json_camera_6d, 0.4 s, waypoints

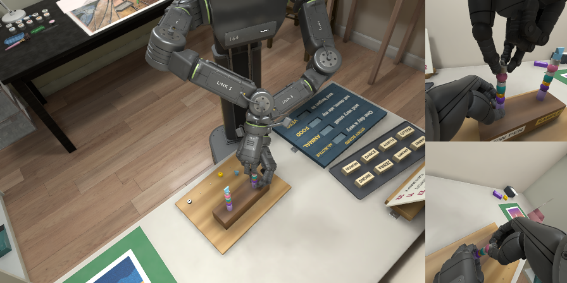R 123 78 877, 14 62 77, -43 74 -52, 6, tips 13 31 103, 19 49 105, 4 49 104, -8 34 48, -18 35 43. L 135 129 943, -37 87 32, -65 -49 58, 11, tips 12 -27 104, 20 -51 105, 5 -50 104, -9 -36 47, -18 -35 43. Base. Camera 906, -13 -62 -77
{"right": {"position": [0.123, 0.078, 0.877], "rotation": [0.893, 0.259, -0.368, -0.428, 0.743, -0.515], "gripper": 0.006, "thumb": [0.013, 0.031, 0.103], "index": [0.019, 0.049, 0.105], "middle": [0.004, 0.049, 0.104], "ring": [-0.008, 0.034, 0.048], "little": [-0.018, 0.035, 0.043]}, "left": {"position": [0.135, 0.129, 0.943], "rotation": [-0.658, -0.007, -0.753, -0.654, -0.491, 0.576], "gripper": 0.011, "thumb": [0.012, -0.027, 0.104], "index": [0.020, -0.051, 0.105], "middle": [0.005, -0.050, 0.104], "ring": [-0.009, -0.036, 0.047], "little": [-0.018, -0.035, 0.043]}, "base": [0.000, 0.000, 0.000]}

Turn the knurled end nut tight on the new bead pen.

{"right": {"position": [0.124, 0.075, 0.876], "rotation": [0.699, 0.492, -0.519, -0.703, 0.606, -0.373], "gripper": 0.000, "thumb": [0.013, 0.045, 0.098], "index": [0.019, 0.041, 0.101], "middle": [0.004, 0.042, 0.101], "ring": [-0.008, 0.036, 0.047], "little": [-0.018, 0.035, 0.043]}, "left": {"position": [0.136, 0.129, 0.943], "rotation": [-0.658, -0.007, -0.753, -0.654, -0.491, 0.576], "gripper": 0.000, "thumb": [0.014, -0.038, 0.101], "index": [0.018, -0.044, 0.102], "middle": [0.005, -0.047, 0.102], "ring": [-0.009, -0.036, 0.047], "little": [-0.018, -0.035, 0.043]}, "base": [0.000, 0.000, 0.000]}
